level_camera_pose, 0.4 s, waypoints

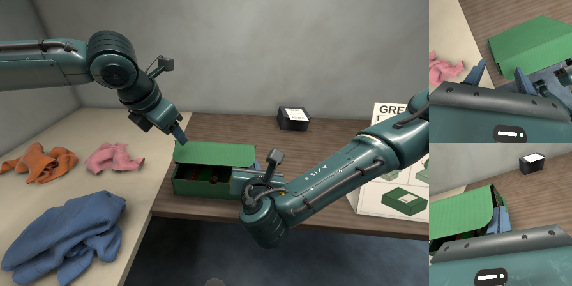R 103 332 359, 12 29 95, 99 3 -14, 2. L -103 239 374, 20 87 45, 76 15 -63, 64. Base. Head 0 36. Camera 453, 0 59 81, 100 0 0
R526583340512529595599503486002 L474560343520587545576515437064 B500500500 E500500

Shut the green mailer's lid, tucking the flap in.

R526583340512529595599503486000 L487561344515597518532513406077
